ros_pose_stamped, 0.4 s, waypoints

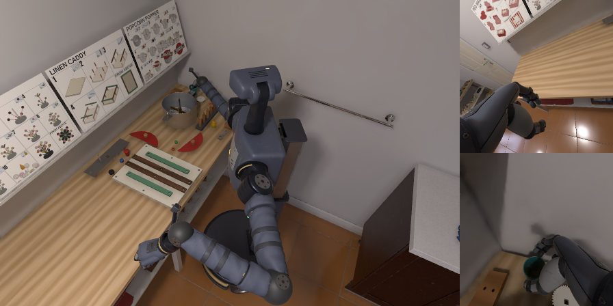R 284 -862 920, 54 -34 -77, -54 -84 0, 59, tips 15 10 125, 24 84 125, 6 83 125, -10 40 66, -21 39 60. L 431 399 1123, 0 0 -100, -100 0 0, 33, tips 14 -23 124, 23 -70 125, 6 -71 125, -10 -40 66, -22 -39 60. Base. Camera 275 784 2090, -12 -65 -75, -99 10 7
right_pose: {position: {x: 0.2835, y: -0.8622, z: 0.9201}, orientation: {x: 0.902, y: -0.264, z: 0.327, w: 0.095}}
right_gripper: {position: 0.0588}
right_thumb: {thumb_x: 0.0150, thumb_y: 0.0095, thumb_z: 0.1245}
right_index: {index_x: 0.0237, index_y: 0.0841, index_z: 0.1254}
right_middle: {middle_x: 0.0062, middle_y: 0.0827, middle_z: 0.1254}
right_ring: {ring_x: -0.0098, ring_y: 0.0402, ring_z: 0.0661}
right_little: {little_x: -0.0213, little_y: 0.0392, little_z: 0.0597}
left_pose: {position: {x: 0.4309, y: 0.3991, z: 1.1232}, orientation: {x: 0.707, y: -0.707, z: -0.002, w: 0.000}}
left_gripper: {position: 0.0325}
left_thumb: {thumb_x: 0.0145, thumb_y: -0.0228, thumb_z: 0.1240}
left_index: {index_x: 0.0234, index_y: -0.0698, index_z: 0.1252}
left_middle: {middle_x: 0.0063, middle_y: -0.0708, middle_z: 0.1252}
left_ring: {ring_x: -0.0098, ring_y: -0.0400, ring_z: 0.0659}
left_little: {little_x: -0.0216, little_y: -0.0387, little_z: 0.0595}
base: {forward: 0.0000, left: 0.0000, turn_left: 0.000}

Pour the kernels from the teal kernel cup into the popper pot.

right_pose: {position: {x: 0.2827, y: -0.8637, z: 0.9000}, orientation: {x: 0.901, y: -0.263, z: 0.330, w: 0.097}}
right_gripper: {position: 0.0601}
right_thumb: {thumb_x: 0.0151, thumb_y: 0.0098, thumb_z: 0.1245}
right_index: {index_x: 0.0236, index_y: 0.0842, index_z: 0.1254}
right_middle: {middle_x: 0.0063, middle_y: 0.0854, middle_z: 0.1254}
right_ring: {ring_x: -0.0098, ring_y: 0.0400, ring_z: 0.0663}
right_little: {little_x: -0.0206, little_y: 0.0392, little_z: 0.0597}
left_pose: {position: {x: 0.4306, y: 0.3989, z: 1.1234}, orientation: {x: 0.707, y: -0.707, z: -0.002, w: 0.000}}
left_gripper: {position: 0.0326}
left_thumb: {thumb_x: 0.0145, thumb_y: -0.0222, thumb_z: 0.1240}
left_index: {index_x: 0.0234, index_y: -0.0699, index_z: 0.1252}
left_ring: {ring_x: -0.0098, ring_y: -0.0399, ring_z: 0.0658}
left_little: {little_x: -0.0214, little_y: -0.0387, little_z: 0.0596}
